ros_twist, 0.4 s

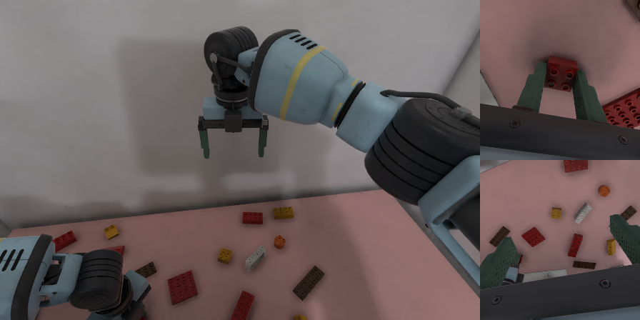R 594 -4 313, 0 0 -100, 0 -100 0, 110. L 361 226 22, 0 0 -100, 88 -47 0, 32. Base. Camera 175 -3 632, 77 -3 -63, -3 -100 0

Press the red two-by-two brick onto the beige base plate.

right_twist: {linear: {x: 0.000, y: 0.000, z: 0.000}, angular: {x: 0.00, y: 0.00, z: 0.00}}
right_gripper: {position: 0.110}
left_twist: {linear: {x: 0.001, y: 0.000, z: 0.013}, angular: {x: 0.00, y: 0.00, z: 0.00}}
left_gripper: {position: 0.000}
cmd_vel: {linear: {x: 0.000, y: 0.000}, angular: {z: 0.000}}
